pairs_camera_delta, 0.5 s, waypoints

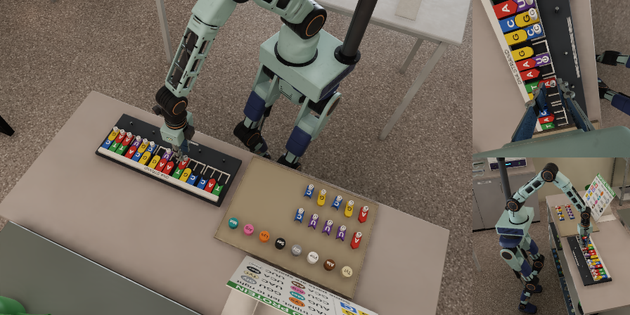R -181 -19 1269, -2 49 87, 41 -79 45, 28. Base. Camera 1188, 2 -49 -87

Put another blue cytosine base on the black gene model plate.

position x=+180 y=+78 z=-39 rotation rx=+0.1 ry=-1.0 rz=-2.1 | base forward=+0 left=+0 turn_left=+0.0
